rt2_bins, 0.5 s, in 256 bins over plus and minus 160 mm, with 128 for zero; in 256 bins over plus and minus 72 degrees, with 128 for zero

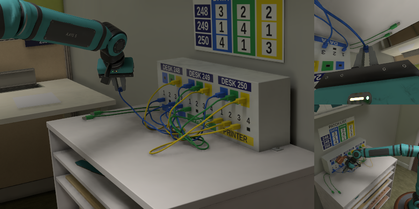R 796 239 130, 47 42 -77, -66 75 1, 13. Camera -194 -963 436, 67 70 -24, 71 -70 -6

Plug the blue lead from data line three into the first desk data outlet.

0 166 118 144 128 127 71 254
